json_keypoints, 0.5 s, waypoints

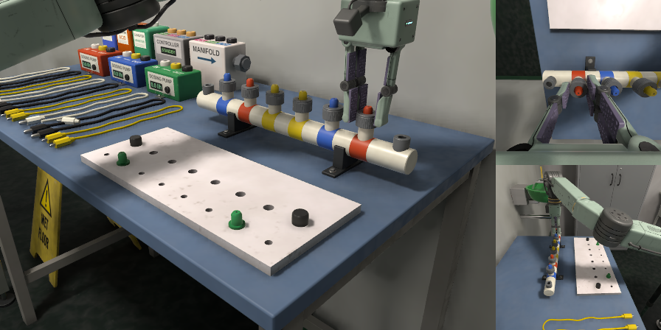R 783 -278 899, 0 0 -100, -3 100 0, 29. Base. Camera 252 -593 1099, 62 66 -43, 72 -69 -2
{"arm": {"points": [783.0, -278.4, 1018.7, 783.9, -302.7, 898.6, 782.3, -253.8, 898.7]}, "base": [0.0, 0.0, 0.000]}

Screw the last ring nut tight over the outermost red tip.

{"arm": {"points": [782.9, -278.4, 1016.7, 763.1, -303.3, 896.6, 803.2, -253.2, 896.8]}, "base": [-0.1, 0.2, 0.000]}
